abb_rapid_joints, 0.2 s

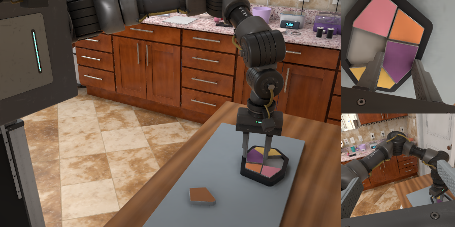R joints 94 18 -42 139 -54 -17 -53, 321 84 494, 8 99 -7, 99 -7 7, 110. L joints 106 48 -126 92 -65 9 -111, 534 421 41, 1 0 -100, -90 -43 -1, 42. Torso joints 713. Camera 872 -333 570, -57 68 -46, 77 64 0
T_ROB_R: MoveAbsJ [93.5,17.6,-41.6,138.7,-54.0,-16.9,-52.8], vmax, fine, tool0;
T_ROB_R: g_MoveTo 110.0;
T_ROB_L: MoveAbsJ [106.0,47.7,-126.2,92.5,-64.9,9.4,-111.1], vmax, fine, tool0;
T_ROB_L: g_MoveTo 41.9;
Set_torso [713.0];

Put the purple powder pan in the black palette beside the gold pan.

T_ROB_R: MoveAbsJ [93.6,17.6,-41.6,138.7,-54.0,-16.8,-52.7], vmax, fine, tool0;
T_ROB_L: MoveAbsJ [104.4,48.2,-123.8,92.0,-66.3,8.5,-112.2], vmax, fine, tool0;
T_ROB_L: g_MoveTo 37.1;
